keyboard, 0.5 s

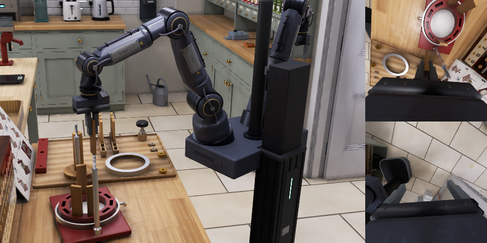R 578 538 2308, 0 100 0, 73 0 68, 110. L -279 597 1457, 0 100 1, -85 1 -52, 9. Base. Camera 1704, 1 36 93, 100 -3 0

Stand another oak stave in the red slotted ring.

R> s1 L> a17 r21 s114 q6 x9
